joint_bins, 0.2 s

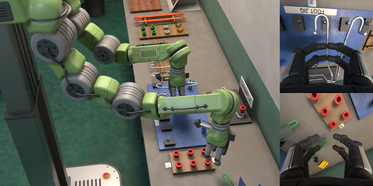R joints 18 21 35 48 133 130 60, 581 -360 120, 0 0 -100, 58 82 0, 36, tips 18 -26 147, 18 26 147, -18 26 147, -18 -26 147. L joints -24 11 27 67 121 138 60, 509 35 78, 0 12 -99, 1 99 12, 0, tips 20 8 131, 18 -7 131, -18 -7 131, -18 8 131. Torso joints 774. Base. Camera 261 -1222 1179, 5 76 -65, 99 -11 -4

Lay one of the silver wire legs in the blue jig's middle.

128 128 128 128 128 128 128 74 128 128 128 128 128 128 128 128 128 128 128 128 115 143 117 119 133 121 147 0 128 128 128 128 128 128 128 128 128 128 128 128 128 128 128 128
